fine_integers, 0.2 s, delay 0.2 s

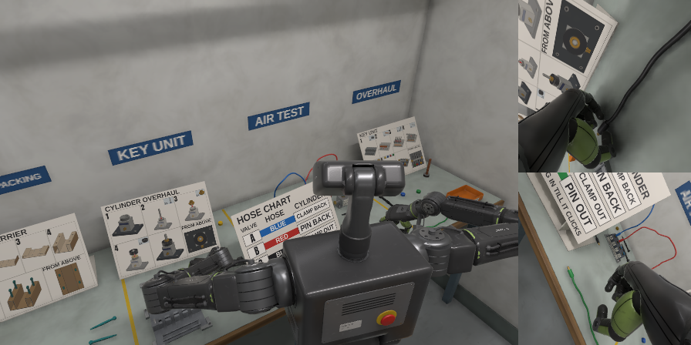R 388 -378 165, 18 -18 -97, 73 68 1, 12, tips 17 27 106, 17 66 108, 7 43 74, -10 40 66, -21 39 60. L 479 381 -1, -13 45 -88, -96 -27 0, 11, tips 17 -29 106, 18 -65 107, 6 -43 74, -10 -40 66, -21 -39 60. Base. Camera -476 291 1055, 84 -16 -52, -21 -98 -5
38766,-37815,16536,11568,26550,-1334,1242,1687,2731,10617,1728,6621,10804,668,4324,7376,-969,4001,6606,-2134,3938,5952,47869,38138,-142,-22289,16806,5588,1073,1698,-2857,10608,1755,-6527,10692,645,-4335,7438,-1030,-4008,6623,-2128,-3871,5983,0,0,0

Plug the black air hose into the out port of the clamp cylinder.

38790,-37787,16545,11570,26548,-1343,1278,1684,2726,10618,1722,6609,10805,668,4328,7389,-974,3994,6557,-2119,3887,5992,47738,38322,-608,-22301,16814,5654,330,1709,-3297,10607,1790,-5841,10790,644,-4343,7456,-1036,-3998,6618,-2094,-3870,5983,2,6,0
